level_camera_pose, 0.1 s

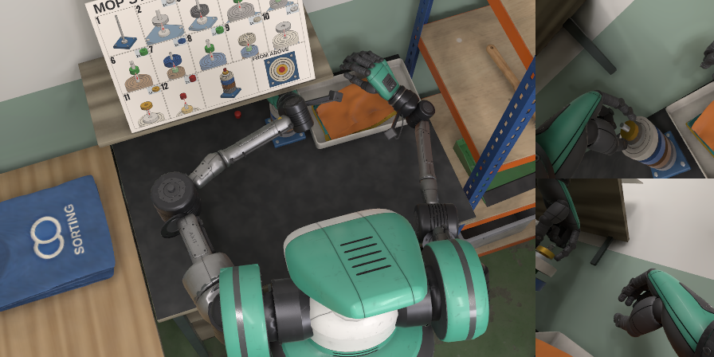R 146 1575 1011, -78 34 53, -24 -94 24, 20, tips 15 29 124, 21 64 125, 4 65 125, -12 64 122, -28 67 109. L -20 1540 911, -7 98 21, 34 22 -91, 9, tips -2 -30 124, 32 -62 125, 7 -44 69, -10 -41 63, -22 -41 56. Base. Camera 1709, -4 91 41, 100 4 0
R537894503422534553476406524020t500500500i500500500m500500500r500500500l500500500 L495885478493598521534522409009t500500500i500500500m500500500r500500500l500500500 B500500500

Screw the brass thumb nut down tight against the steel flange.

R536894503 L495885478493598521534522409016t501506500i499494500m500500499l501500499
